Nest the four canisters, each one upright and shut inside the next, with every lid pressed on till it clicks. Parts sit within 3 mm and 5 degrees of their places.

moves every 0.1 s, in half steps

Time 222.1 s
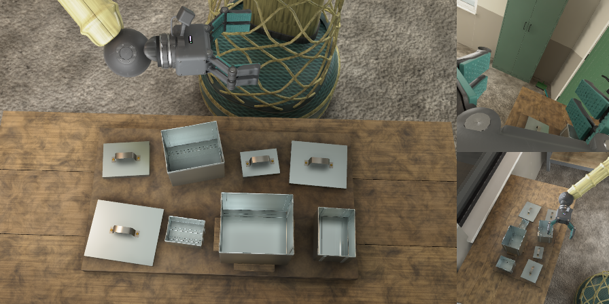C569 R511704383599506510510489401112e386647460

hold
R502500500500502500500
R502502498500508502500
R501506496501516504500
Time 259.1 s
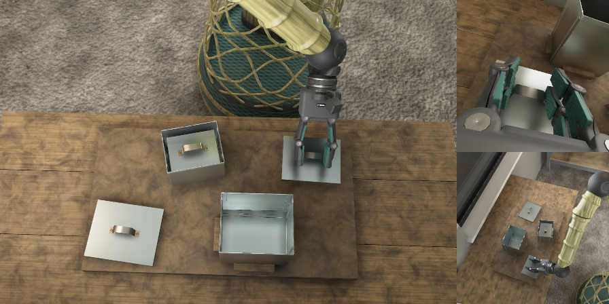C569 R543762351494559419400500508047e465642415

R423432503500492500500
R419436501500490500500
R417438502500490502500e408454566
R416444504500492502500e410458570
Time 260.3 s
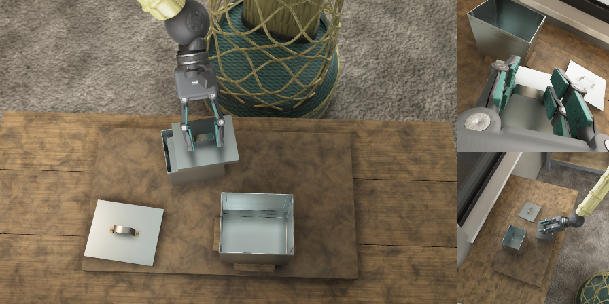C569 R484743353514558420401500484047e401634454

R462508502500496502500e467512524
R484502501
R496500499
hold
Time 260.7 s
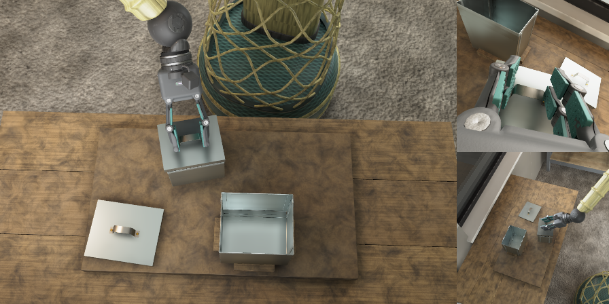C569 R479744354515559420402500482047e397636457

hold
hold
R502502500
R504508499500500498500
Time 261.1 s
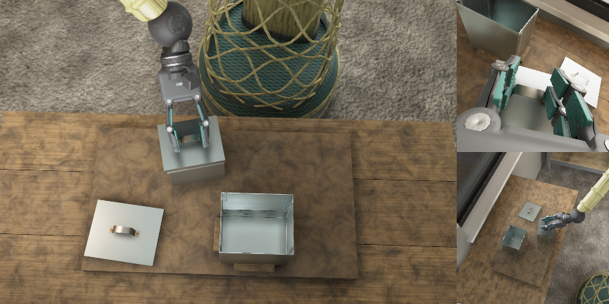C569 R479745353515559420402500482047e397636457

R504510499
R500510500
R500510502
R500512502
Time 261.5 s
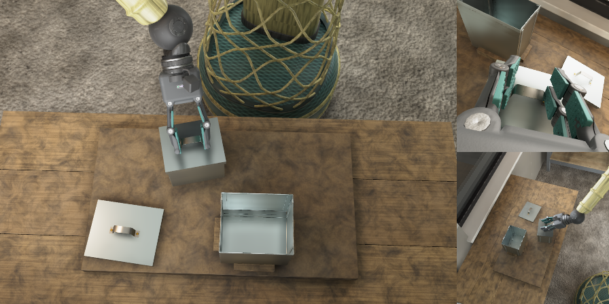C569 R480747354515558420402500482047e396639456

R500512500
R500508500
hold
R502500500
hold
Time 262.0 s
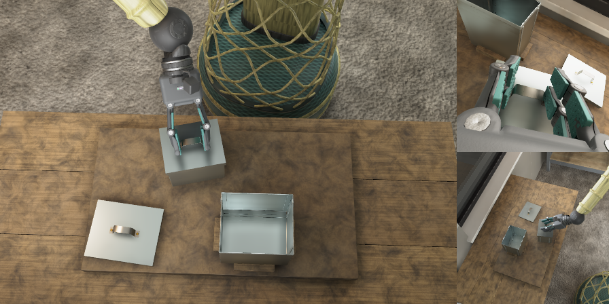C569 R479749353515558420402500482047e395640454

hold
R500504500
R502508500
R502512498
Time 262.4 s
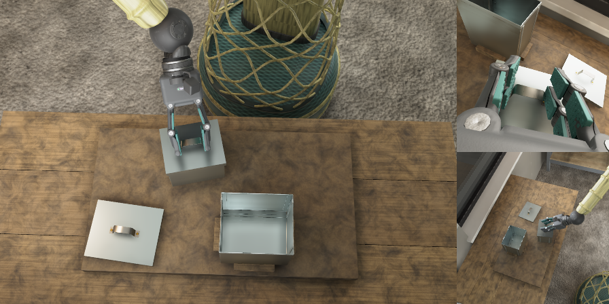C569 R480749353515558420402500482047e395641454

R502516498
R502522498
R502526498
R501522496
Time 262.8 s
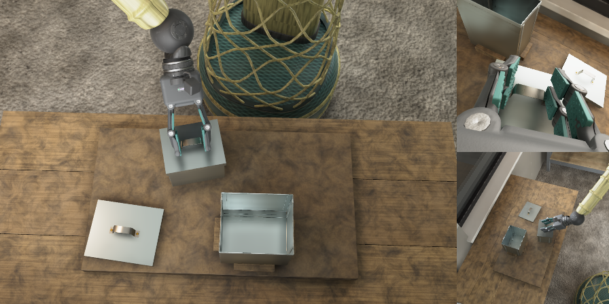C569 R480750353515558420402500482049e394643453

hold
hold
R502506498
R502492498
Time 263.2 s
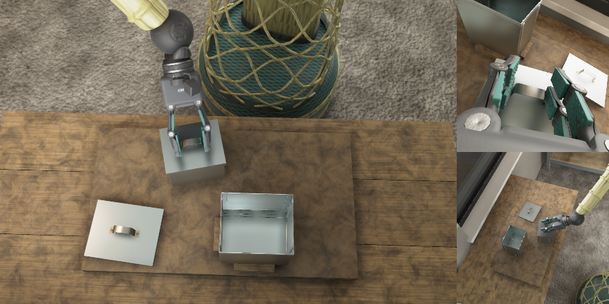C569 R480751353515558420402500482049e394643453

R502464498
R502434498e525440538
R502410498e539420550
R507398493
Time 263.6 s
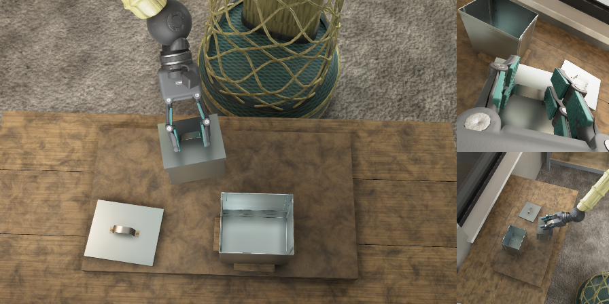C569 R480739353515558420402501482048e399632460

R515396481500504500500
R525404469500506500500
R533412458498506502500
R540420449498508502500
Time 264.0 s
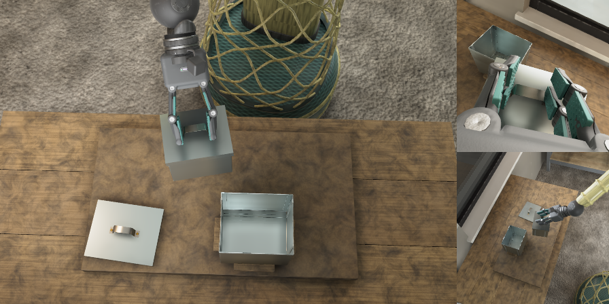C569 R485718346513559420401501485048e415614467

R547432439498510500500e611446487
R552448433498510500500e613460473
R556472426498510500500
R560492423498510500500
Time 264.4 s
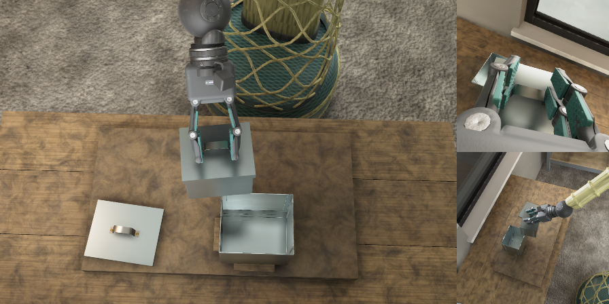C569 R496708331507559419400500492048e440605462

R558514423498510500500
R557528428498510500500e579528426
R550532435498510500500e572530433
R544526446500508500500e555530444
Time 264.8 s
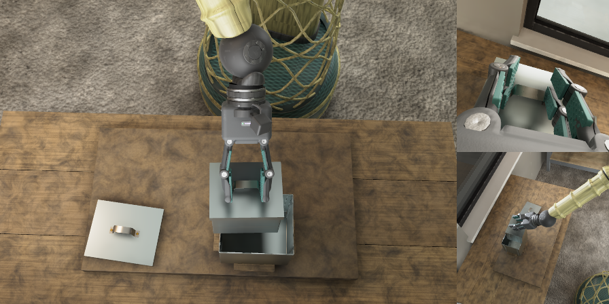C569 R508713315500558419400500500048e458610446

R528516463500506500500
R515510479498504500500
R507504493
hold
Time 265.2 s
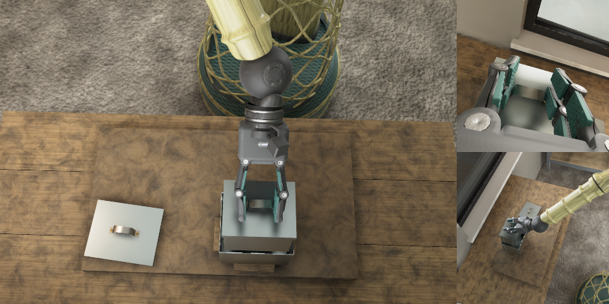C569 R513716309497558419400500503048e463614440

hold
hold
hold
R500496500502500500500
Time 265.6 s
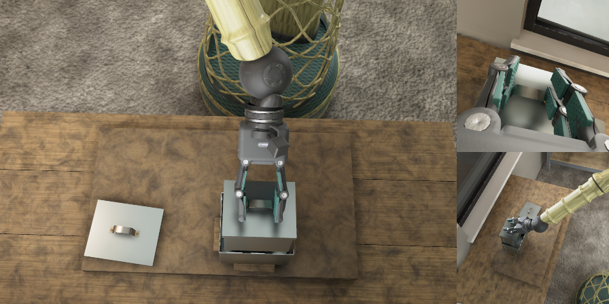C569 R513716309497558419400500503048e463614440

R500496500506500499500
R500498500508500501500
R500500500510500500500
R500498498508500499500e514496502
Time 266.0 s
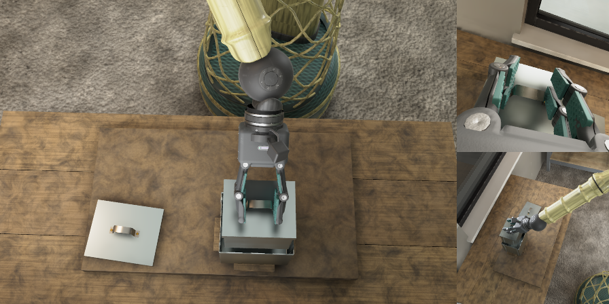C569 R513716309498564423400500503048e465613441

R500498498506500499500
hold
hold
R500496502
hold
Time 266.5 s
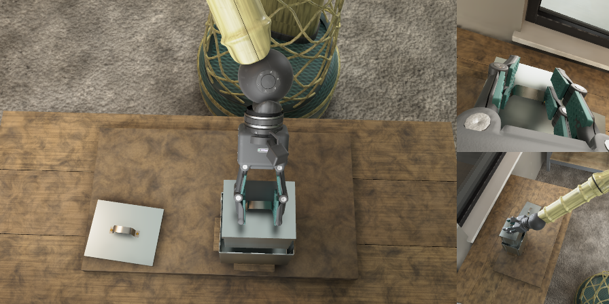C569 R512716309498565424400501503048e467613441

hold
hold
R502506502
R502518502502500500500
R502536502
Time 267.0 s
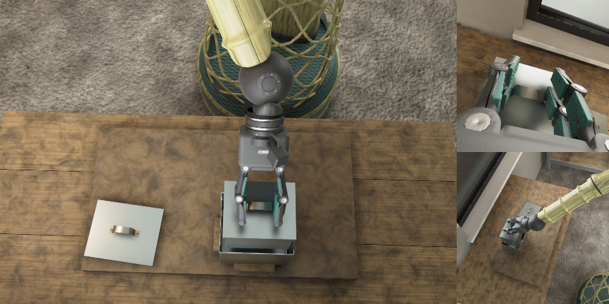C569 R513719308498565424400501503048e467614440

R500552502
R500564502
R500570502
R500574502
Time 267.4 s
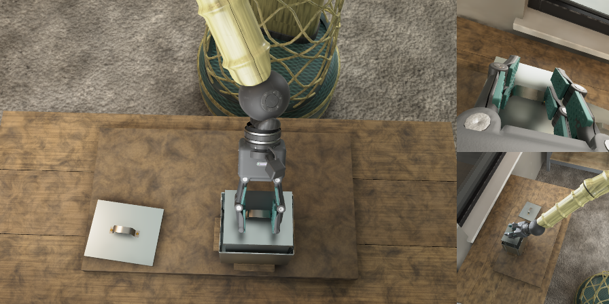C569 R513734308498566425400501503048e466620433

R500572502e491540461
R500564502
R500556502
R500540502
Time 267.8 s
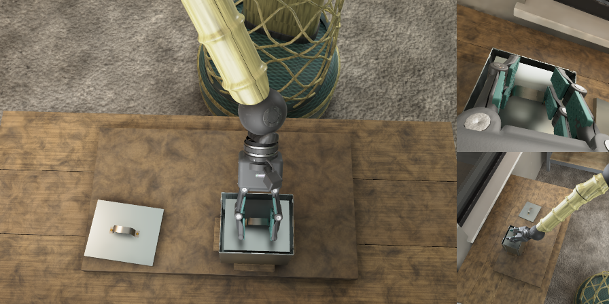C569 R513748308498566425400501504048e463629425

R500524502
hold
R501500504
hold
hold
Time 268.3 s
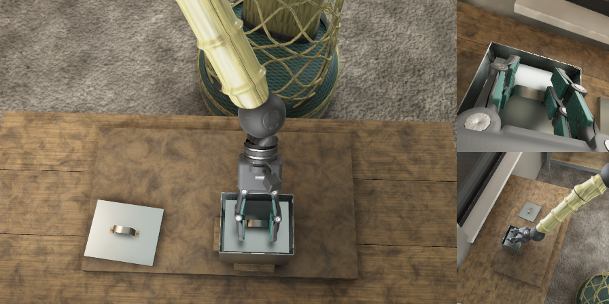C569 R513750309498566425400501503048e462631423

hold
hold
R500496502
hold
R500498500500500500510
R500498500500500500505
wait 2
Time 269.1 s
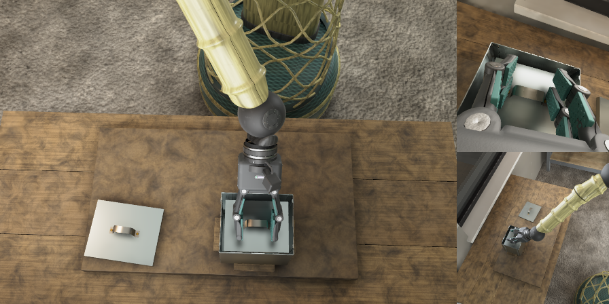C569 R513750309498566425400501503054e462631423

hold
hold
hold
R500486500
R500470500
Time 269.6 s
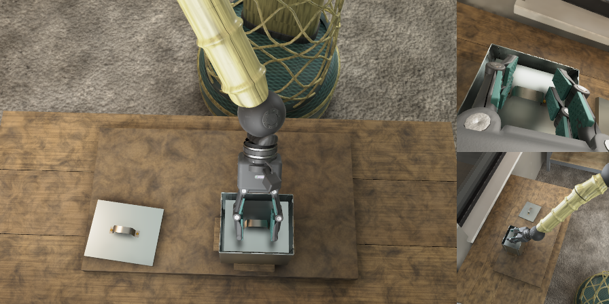C569 R513748308498566425400501503054e462630424

R498452502e519466527
R494444501500500502513e520460533
R476458502498502502500e496474527
R454480502498502500500e470488517
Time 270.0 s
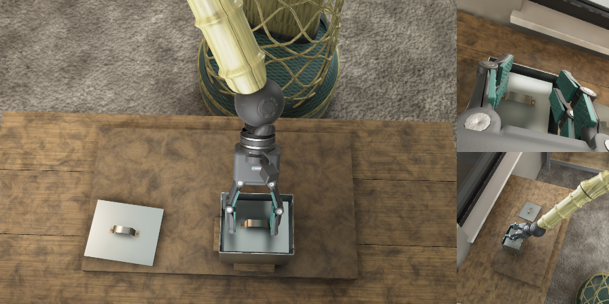C569 R509739309497565424400500504066e464623430

R425494500496504499500e443498514
R405496502496504499500
R397498505496504501500
R395500505494506501500
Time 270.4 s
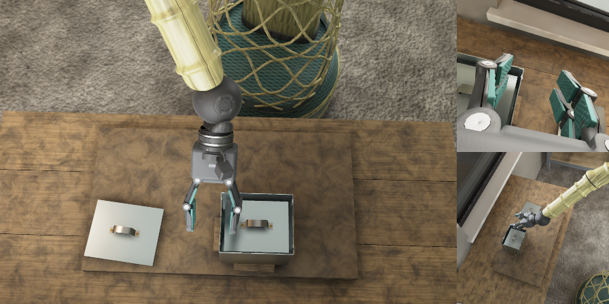C569 R488738310494563422400500507066e449624433

R397508505494506501500e417516516
R399518503496504501500e419522514
R405532504496504501500e416536506
R409546503494506501500e415548502
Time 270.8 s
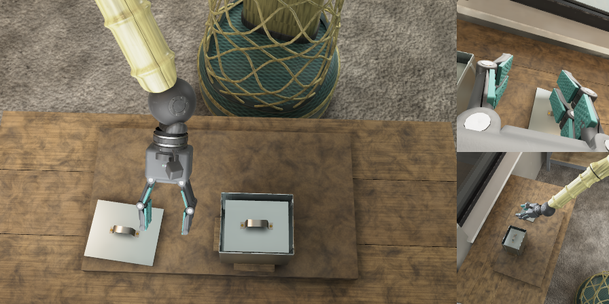C569 R467743310492560420401500511066e430629436

R414560504
R419564503496504501500
R421562503496504501500
R423558503496504501500
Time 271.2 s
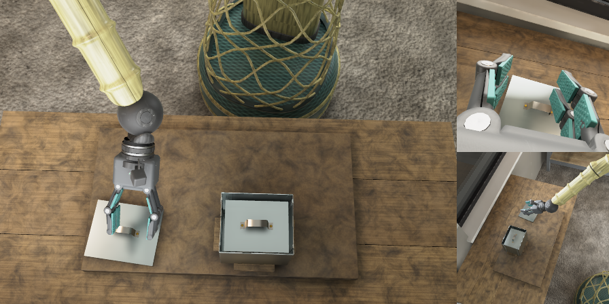C569 R448757311489557419401500514066e413643435

R440542504
R462526502496502501500e470526503
R484512501e490512500
Re498504498
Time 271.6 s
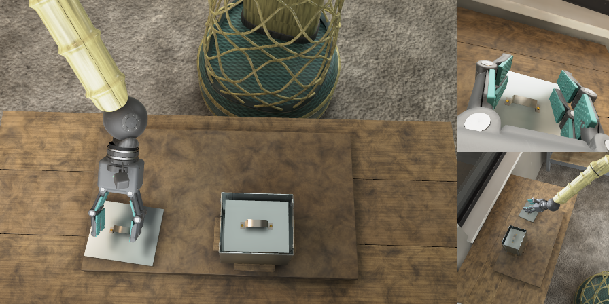C569 R441762311488556418401500515066e405650436

hold
hold
R500508502
R498516502
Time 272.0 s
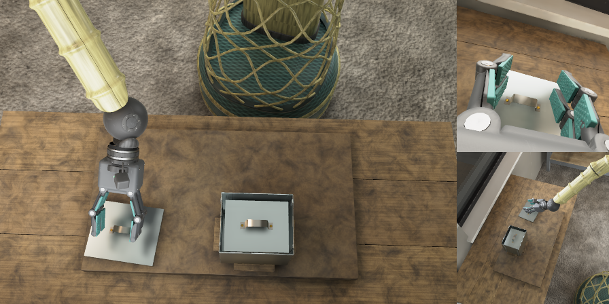C569 R441763311488556418401500515066e404650436

R498530500
R500540500
R500536500
R500522500
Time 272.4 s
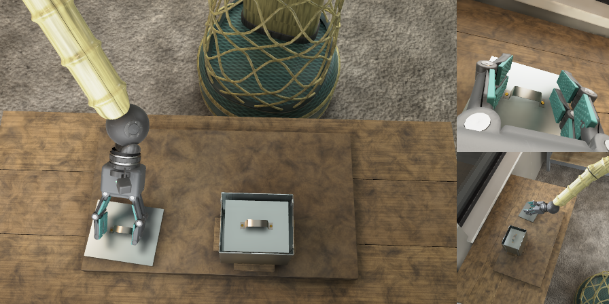C569 R440771311487556418401500515066e402656434

R502508500
hold
hold
R500500500502500500468
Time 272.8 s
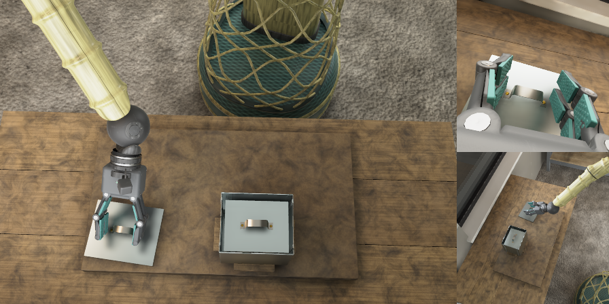C569 R441772311488556418401500515066e402658433

hold
hold
hold
R500500500
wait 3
